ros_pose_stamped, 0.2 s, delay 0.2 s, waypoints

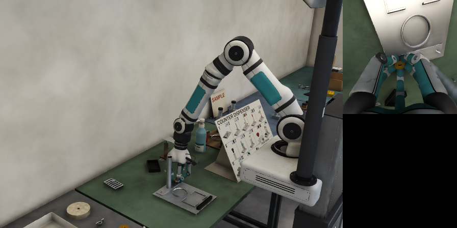R 491 160 31, 0 16 -99, 92 40 7, 18, tips 0 -17 147, 16 -7 146, 11 14 146, -9 14 147, -17 -4 145. Base. Camera -383 1390 943, 55 -75 -37, -80 -60 3
pose: {position: {x: 0.4911, y: 0.1596, z: 0.0312}, orientation: {x: -0.546, y: -0.834, z: -0.068, w: 0.043}}
gripper: {position: 0.0183}
thumb: {thumb_x: 0.0000, thumb_y: -0.0173, thumb_z: 0.1466}
index: {index_x: 0.0160, index_y: -0.0068, index_z: 0.1463}
middle: {middle_x: 0.0109, middle_y: 0.0136, middle_z: 0.1459}
ring: {ring_x: -0.0088, ring_y: 0.0141, ring_z: 0.1465}
little: {little_x: -0.0168, little_y: -0.0037, little_z: 0.1454}
base: {forward: 0.0000, left: 0.0000, turn_left: 0.000}

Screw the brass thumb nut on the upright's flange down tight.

pose: {position: {x: 0.4914, y: 0.1601, z: 0.0324}, orientation: {x: -0.599, y: -0.797, z: -0.064, w: 0.050}}
gripper: {position: 0.0037}
thumb: {thumb_x: 0.0000, thumb_y: 0.0024, thumb_z: 0.1350}
index: {index_x: -0.0091, index_y: 0.0046, index_z: 0.1283}
middle: {middle_x: -0.0049, middle_y: -0.0071, middle_z: 0.1287}
ring: {ring_x: 0.0049, ring_y: -0.0097, ring_z: 0.1285}
little: {little_x: 0.0072, little_y: -0.0004, little_z: 0.1302}
base: {forward: -0.0003, left: -0.0001, turn_left: 0.000}
